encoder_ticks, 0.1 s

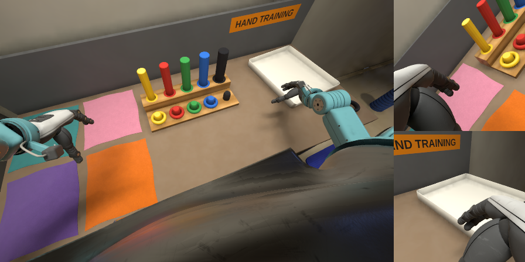R joints -22 34 31 108 33 -46 64, 398 -535 913, 55 30 -78, 48 -88 1, 88, tips 15 -5 124, 21 98 126, 4 98 126. L joints 38 51 -36 139 42 -91 46, 398 197 1032, 0 0 -100, -97 26 0, 96, tips 15 12 123, 21 -106 124, 4 -106 125. Torso joints 372. Base. Head -22 61. Camera 108 -25 1410, 45 -18 -87, -38 -93 0
1803,2433,2405,3277,2421,1528,2772,88,15,-5,124,21,98,126,4,98,126,2479,2629,1636,3633,2528,1013,2566,96,15,12,123,21,-106,124,4,-106,125,372,0,0,2048,1795,2741

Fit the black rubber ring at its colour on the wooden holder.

1740,2476,2445,3282,2433,1480,2745,88,15,-4,124,22,98,126,4,98,126,2479,2629,1635,3632,2528,1013,2566,96,15,12,123,21,-106,124,4,-106,125,371,0,0,2048,1795,2741
